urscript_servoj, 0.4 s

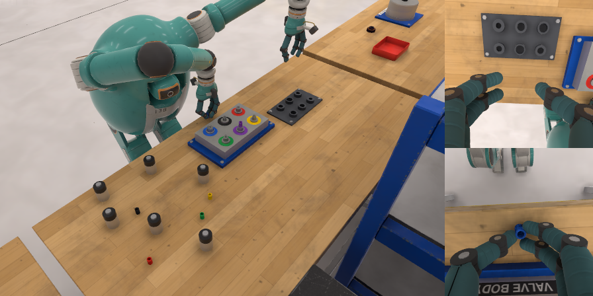R joints 140 24 -97 118 107 -60 24, 272 80 880, -2 0 -100, -3 100 0, 3, tips 0 -10 144, 12 13 146, -12 8 145. L joints 128 101 -80 108 -67 104 -51, 419 374 1071, -1 0 -100, 3 -100 0, 40, tips 0 29 145, 12 -28 147, -12 -27 146. Torso joints 407. Base. Camera 1052 -603 1700, -52 50 -70, 71 71 -2
servoj([2.4412, 0.4176, -1.6905, 2.0593, 1.8649, -1.0526, 0.4149]) # right
rq_move(248) # right
set_thumb([0.000, -0.010, 0.144]) # right
set_index([0.012, 0.013, 0.146]) # right
set_middle([-0.012, 0.008, 0.145]) # right
servoj([2.2284, 1.7635, -1.3978, 1.8771, -1.1636, 1.8231, -0.8975]) # left
rq_move(175) # left
set_thumb([0.000, 0.029, 0.145]) # left
set_index([0.012, -0.028, 0.147]) # left
set_middle([-0.012, -0.027, 0.146]) # left
set_torso([0.407])
set_base([0.000, 0.000, 0.0000])

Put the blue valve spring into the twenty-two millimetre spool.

servoj([2.4576, 0.5131, -1.6404, 2.0597, 1.9365, -1.1242, 0.3281]) # right
rq_move(255) # right
set_thumb([0.000, -0.006, 0.143]) # right
set_index([0.012, 0.006, 0.144]) # right
set_middle([-0.012, 0.007, 0.144]) # right
servoj([2.2288, 1.7619, -1.3977, 1.8769, -1.1635, 1.8234, -0.8961]) # left
rq_move(174) # left
